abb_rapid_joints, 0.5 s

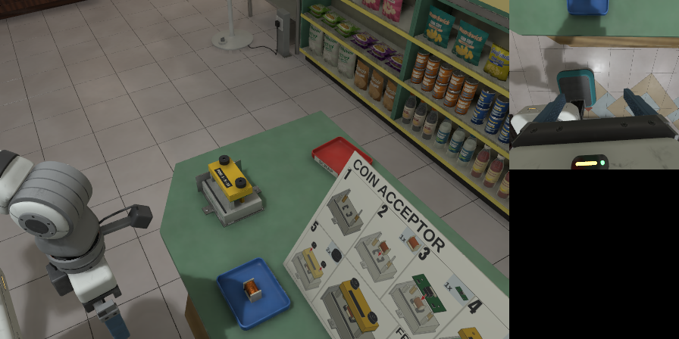R joints 40 -1 117 0 64 -40, 353 -245 223, 0 0 -100, 0 -100 0, 110. Torso joints 422. Base. Camera 368 -658 807, 38 62 -69, 83 -55 -4
MoveAbsJ [40.0,-0.9,116.6,0.0,64.3,-39.9], vmax, fine, tool0;
g_MoveTo 110.0;
Set_torso [422.3];
Set_base [0.0,0.0,0.0];

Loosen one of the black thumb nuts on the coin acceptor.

MoveAbsJ [39.8,-0.7,116.5,-0.1,64.3,-39.8], vmax, fine, tool0;
Set_base [18.1,0.0,0.0];
